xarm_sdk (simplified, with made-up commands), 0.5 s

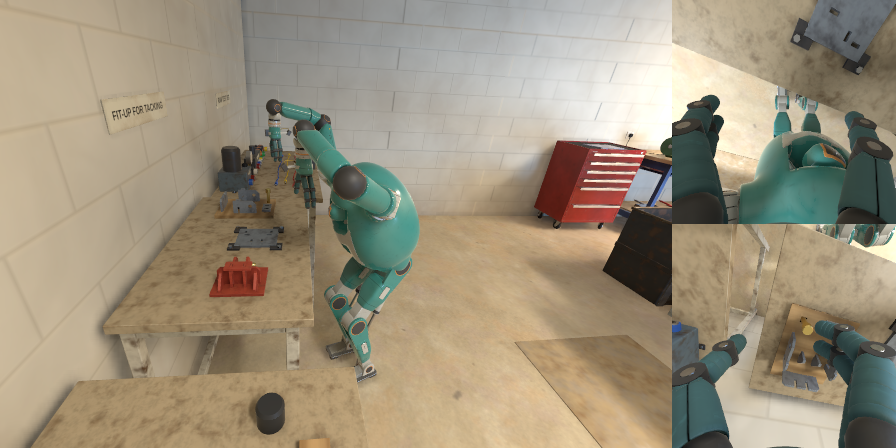R 306 -420 235, 0 0 -100, 0 100 0, 72, tips 0 -49 146, 12 40 147, -12 40 147. L 352 107 214, 0 -1 -100, 0 -100 1, 126, tips 0 75 145, 12 -74 147, -12 -74 147. Base. Camera 727 1114 619, -41 -80 -43, -90 43 5
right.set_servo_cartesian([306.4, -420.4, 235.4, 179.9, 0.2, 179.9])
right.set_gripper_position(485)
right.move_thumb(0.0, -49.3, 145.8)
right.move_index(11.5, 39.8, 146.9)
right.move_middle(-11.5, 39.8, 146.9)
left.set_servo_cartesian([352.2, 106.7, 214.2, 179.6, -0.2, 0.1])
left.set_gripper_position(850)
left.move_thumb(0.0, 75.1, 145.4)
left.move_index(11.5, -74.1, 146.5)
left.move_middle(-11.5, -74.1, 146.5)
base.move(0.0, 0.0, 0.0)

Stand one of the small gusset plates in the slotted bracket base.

right.set_servo_cartesian([306.4, -420.4, 235.0, 179.9, 0.1, 179.9])
right.set_gripper_position(247)
right.move_thumb(0.0, -29.3, 145.9)
right.move_index(11.5, 23.4, 147.0)
right.move_middle(-11.5, 23.4, 147.0)
left.set_servo_cartesian([341.9, 225.3, 220.3, 180.0, 0.0, 0.1])
